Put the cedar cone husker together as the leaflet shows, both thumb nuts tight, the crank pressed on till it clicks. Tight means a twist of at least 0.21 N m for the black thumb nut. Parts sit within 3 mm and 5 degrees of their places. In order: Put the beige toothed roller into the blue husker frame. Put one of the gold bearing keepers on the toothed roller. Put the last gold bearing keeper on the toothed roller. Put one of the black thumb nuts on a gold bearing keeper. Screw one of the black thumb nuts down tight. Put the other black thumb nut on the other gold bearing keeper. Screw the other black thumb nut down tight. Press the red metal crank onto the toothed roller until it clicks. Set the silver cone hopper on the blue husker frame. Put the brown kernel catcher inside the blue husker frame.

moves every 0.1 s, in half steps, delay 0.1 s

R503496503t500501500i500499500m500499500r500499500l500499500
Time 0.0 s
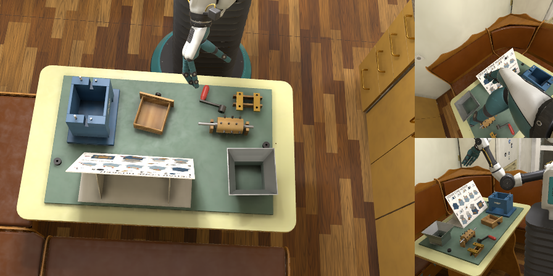C570 R526811415558570458423529444096t515488623i521606624m504606625r487607622l472604602e525837494

R494512501500498503500t500505501i500495501m500495500r500495500l500497502
R483534496502496507500i500493501
R471558494504494514500t500505501m500495500r500495500
R464570494506492515500t500506501m500499500r500497500l500497502
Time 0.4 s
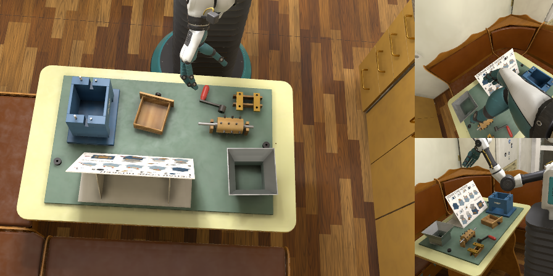C570 R524816415556572459423528442093t515493624i521599625m504602625r488602622l472602604e524840494

R459580493505492517500t500513502i500495501m500498500
R457584493505490517500t499500500i500501500m500498500
R455586495505490519500t500496499
R454588496505490519500
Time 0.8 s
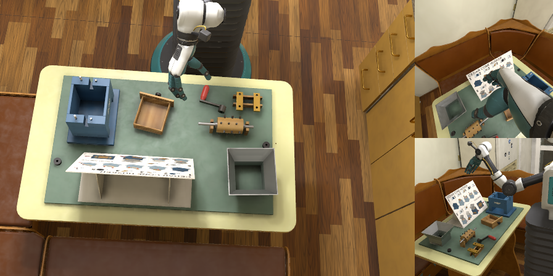C570 R515833413550580466424521438084t515499625i521597626m504599625r488599622l472599605e520850495

R456588498505490519500
R454588499506490518500
R456586500506490518500
R456584500505492519500
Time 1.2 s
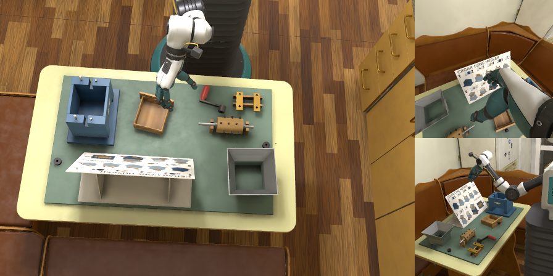C570 R505852412541587472427514434089t515495624i521599625m504599625r488599622l472599605e514861499

R460578501503492518500
R465570502503492515500
R475548503504494511500
R487520503
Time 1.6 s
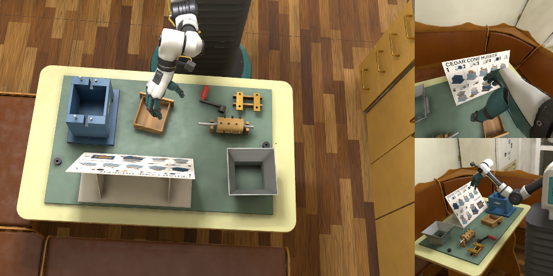C570 R496868412533592477429508430089t515495624i521599625m504599625r488599622l472599605e509870503

hold
R503498503
hold
B500500501
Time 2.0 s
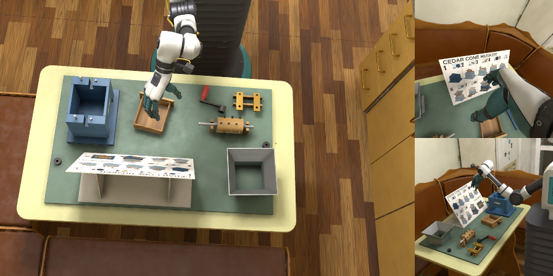C570 R495870412532592478430507429089t515495624i521599625m504599625r488599622l472599605e507871504

B497503510
B491507524
R506494505 B485511541
B480514555
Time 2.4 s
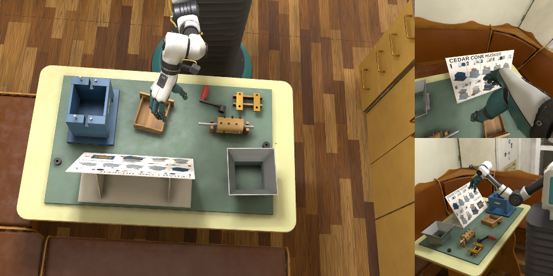C570 R507870412533592480434508425089t515495624i521599625m504599625r488599622l472599605e514871506

B476517566
B473519572
B472519575
B473518573
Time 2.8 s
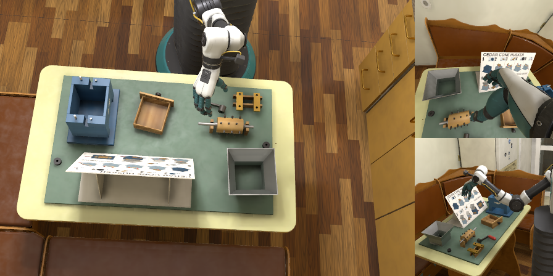C570 R541870420536592486448507415089t515495624i521599625m504599625r488599622l472599605e529871511

B476517567
B480515557
B485511544
B490507528
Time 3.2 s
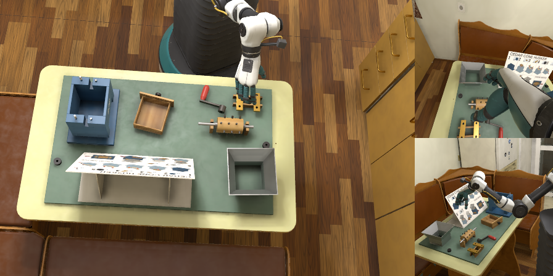C570 R575869433538592493464507407089t515495624i521599625m504599625r488599622l472599605e547871520

hold
hold
hold
hold
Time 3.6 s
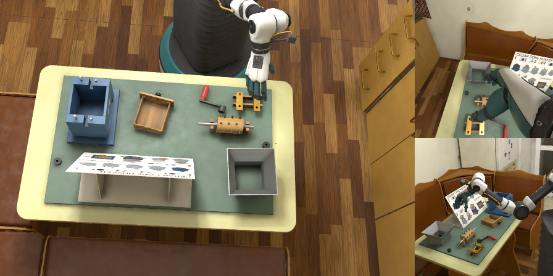C570 R580870435538592494467507406089t515495624i521599625m504599625r488599622l472599605e551871523

hold
hold
hold
hold
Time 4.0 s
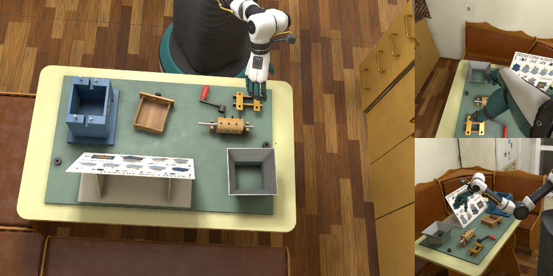C570 R580869435538592494467507406089t515495624i521599625m504599625r488599622l472599605e551871523

hold
R490520497501496506500
R479544491501492511500
R470566486500490516500
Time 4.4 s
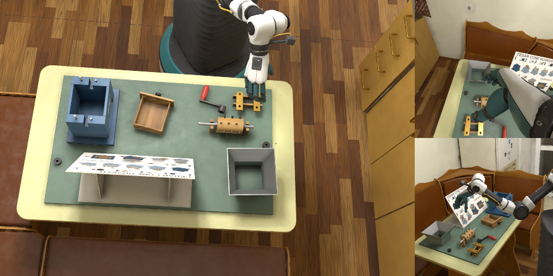C570 R579873435536593495468507405089t515495624i521599625m504599625r488599622l472599605e551872523

R465570482499488517500
R461582484499486520500
R460582483499486520500
R457588483499486520500
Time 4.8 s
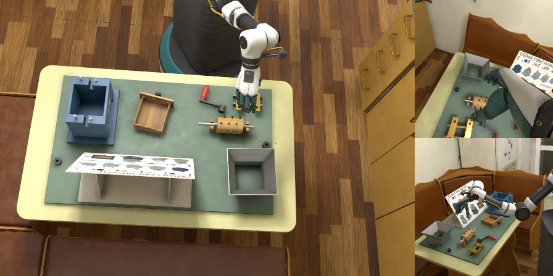C570 R571888431524597498476504403089t515495624i521599625m504599625r488599622l472599605e544877524

R456588485499486520500
R456588488499484520500
R459588490499484520500
R464582491499484520500
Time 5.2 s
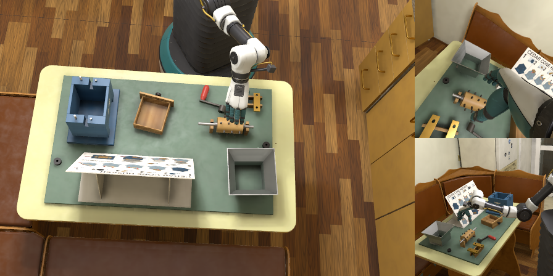C570 R561907427510599500486501401089t515495624i521599625m504599625r488599622l472599605e537881525

R473576496499486517500
R483564499498490512500
R493554502
R499530502
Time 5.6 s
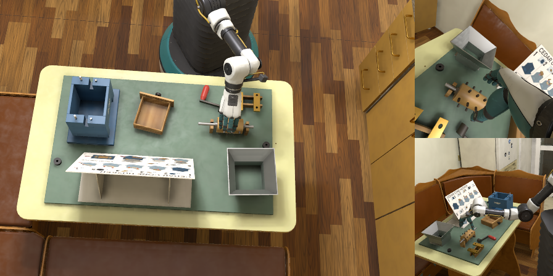C570 R556922426500600500495500400089t515495624i521599625m504599625r488599622l472599605e533884526

hold
hold
hold
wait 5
R502492504
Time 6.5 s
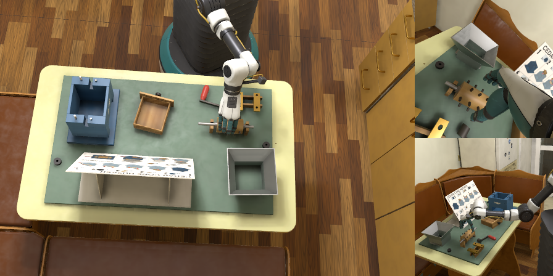C570 R556925426500600500495500400089t515495624i521599625m504599625r488599622l472599605e533884527

hold
R502494504
hold
hold
R500516500500498500500
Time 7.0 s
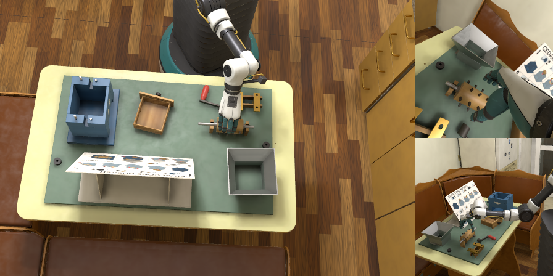C570 R556925426500600500495500400089t515495624i521599625m504599625r488599622l472599605e533884527

R498534499
R497544497
R498538499499500502500
R500536503
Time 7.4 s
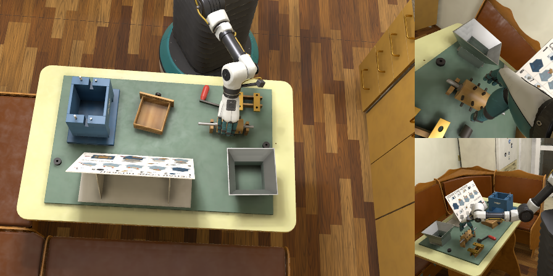C570 R555932425500600500496500400089t515495624i521599625m504599625r488599622l472599605e532884527

R502534504500500500500
R500530503
R500524503
R500512503
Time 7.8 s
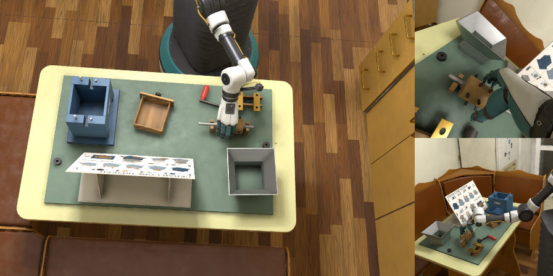C570 R555939426500600500496500400089t515495624i521599625m504599625r488599622l472599605e533884526

hold
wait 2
Rt500506500i500495500m500495500r500495500l500498501
hold
Rt500505500i500496500m500495500r500495500l500498501
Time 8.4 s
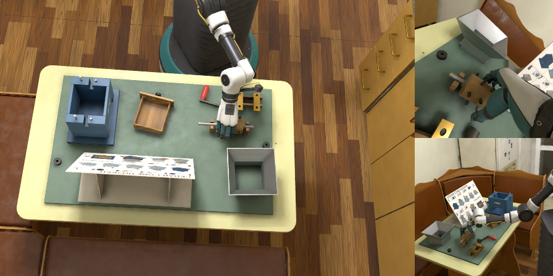C570 R555941426500600500496500400086t515497624i521597626m504597625r488598622l472599605e533884526

Rt500506500i500496500m500495500r500495500l501497501
Rt500506500i500496500m500495500r500495500l501497501
Rt500505500i500496500m500495500r500495500l500498501
Rt500505500i500501500m500495500r500495500l500491502
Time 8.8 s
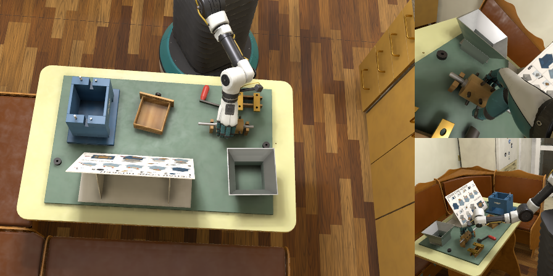C570 R555941426500600500496500400071t515505624i521591625m504590625r488591622l473595607e533884526

Rt500505500i500501500m500495500r500495500l500489502
Rt500505500m500495500r500495500
Rt500504500m500495500r500495500l500495500
Rt500504500m499500500r500495500l500495500
